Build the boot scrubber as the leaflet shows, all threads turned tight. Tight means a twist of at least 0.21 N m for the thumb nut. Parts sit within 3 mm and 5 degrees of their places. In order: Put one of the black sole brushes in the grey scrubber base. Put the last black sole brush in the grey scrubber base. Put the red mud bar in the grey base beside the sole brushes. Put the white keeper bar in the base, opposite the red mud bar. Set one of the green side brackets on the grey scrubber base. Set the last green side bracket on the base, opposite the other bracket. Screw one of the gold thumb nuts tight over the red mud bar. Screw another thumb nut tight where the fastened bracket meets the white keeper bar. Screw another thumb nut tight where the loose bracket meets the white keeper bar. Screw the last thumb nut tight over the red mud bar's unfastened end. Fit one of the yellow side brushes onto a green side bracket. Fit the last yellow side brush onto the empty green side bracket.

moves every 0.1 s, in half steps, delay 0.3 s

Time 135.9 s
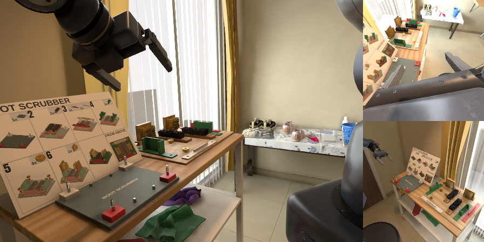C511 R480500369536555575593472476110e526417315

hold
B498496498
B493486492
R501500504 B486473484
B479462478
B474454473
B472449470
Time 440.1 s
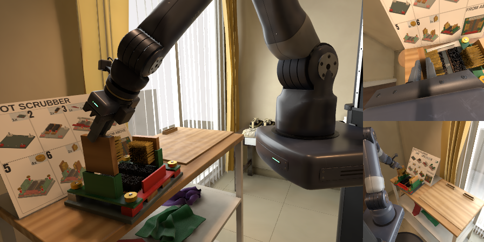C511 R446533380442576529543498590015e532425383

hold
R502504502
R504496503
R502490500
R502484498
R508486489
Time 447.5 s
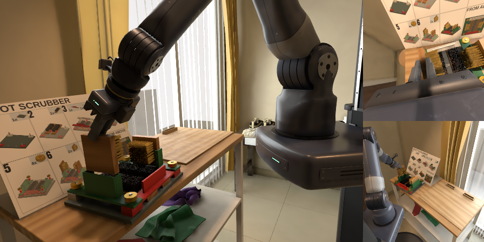C511 R447533381441576528542499591015e532424384

R499502496
R501502496
R503502496
R507502497
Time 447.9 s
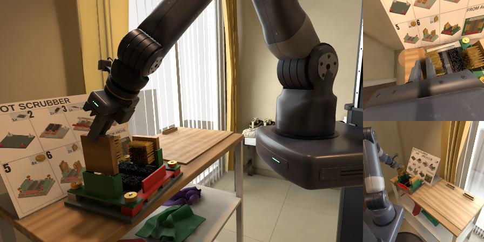C511 R446533381441576529543499590015e532424384

R508502499
R508500503
R507502507
R505502509
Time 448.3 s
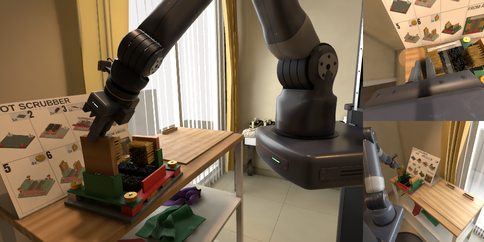C511 R446533380441576528543499590015e532425383

R503504509
R501504506
R502504502
R502506502
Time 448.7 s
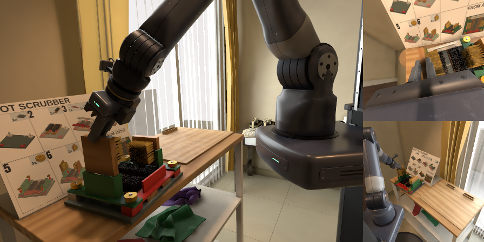C511 R447533380441576527543500590015e532424384

R502508502
hold
hold
hold
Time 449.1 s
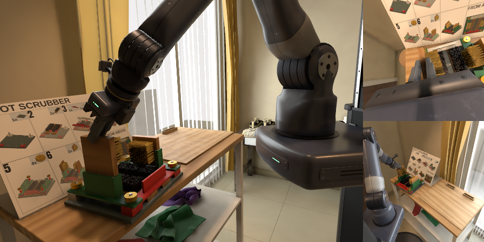C511 R446534380441576528543500590015e532425383

R502512502
R502528502
R502536502
R502532502
R504532503
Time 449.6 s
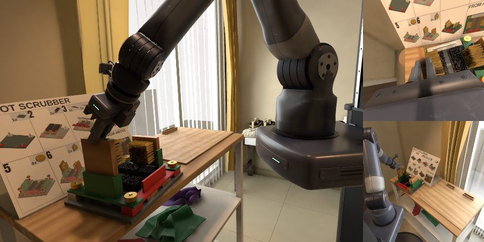C511 R446536380441576528543500590015e529427382

R504530503
R504524503
R502514502
hold
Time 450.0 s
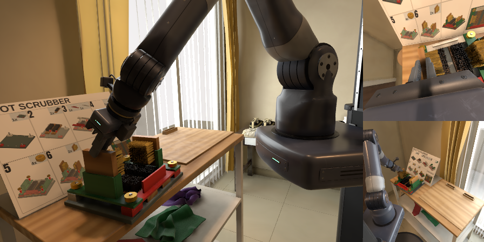C511 R446543380441576528543500590015e526429381

R502502502
hold
hold
R501502504500500498513
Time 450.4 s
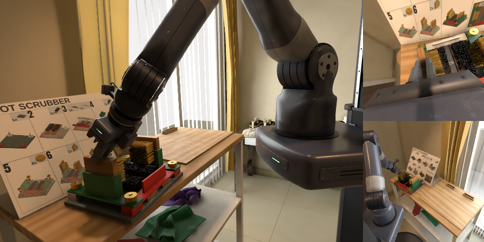C511 R446546380441576528543499590015e524431380

hold
hold
hold
hold
hold
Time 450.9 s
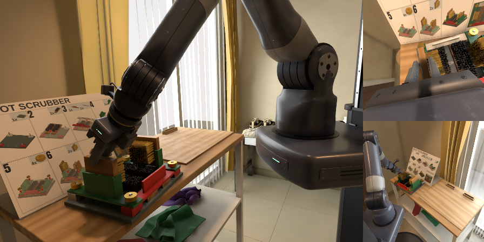C511 R446547380442576529542499591028e524431380

R508492499
R517480495500502500504
R528460486
R542444480498500500523
R548426477
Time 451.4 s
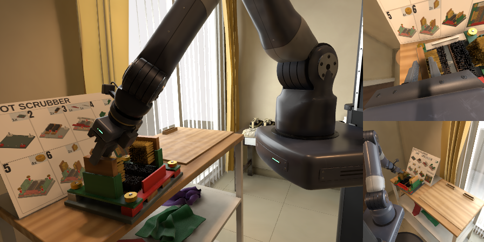C511 R448545380442576529543498590031e526430380

R548418479500500500529
R545420481
R541428482
R530446487
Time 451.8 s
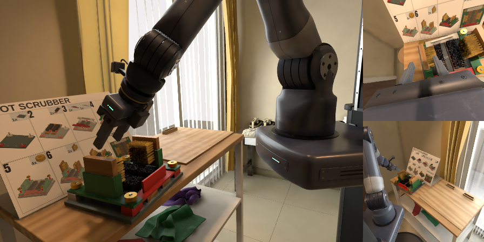C511 R456532375442576528543499590054e535423381

R519468493
R508486499
hold
hold
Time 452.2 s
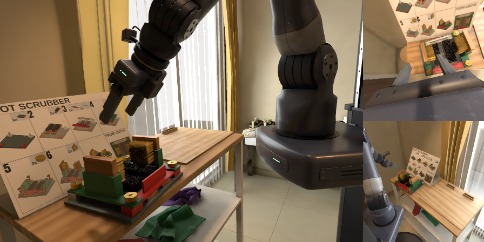C511 R464519372442576529543499590069e549416385

hold
hold
hold
hold
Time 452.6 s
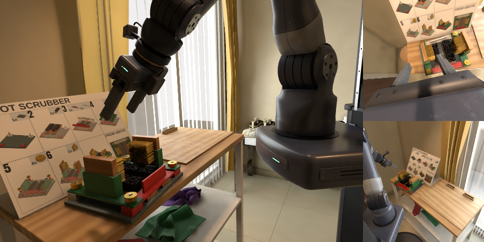C511 R464518372442576529543499590069e551415385

hold
hold
hold
hold
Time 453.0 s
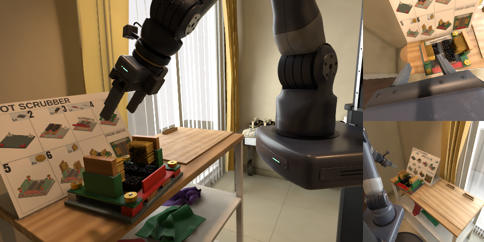C511 R464518372442576529543499590069e551415385

hold
hold
hold
hold
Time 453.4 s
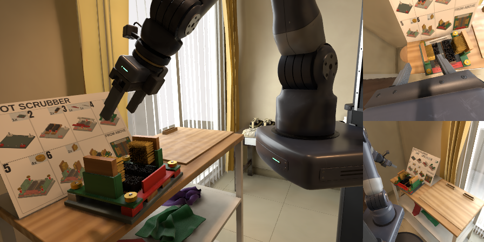C511 R464518372442576529543499590069e551415385

done
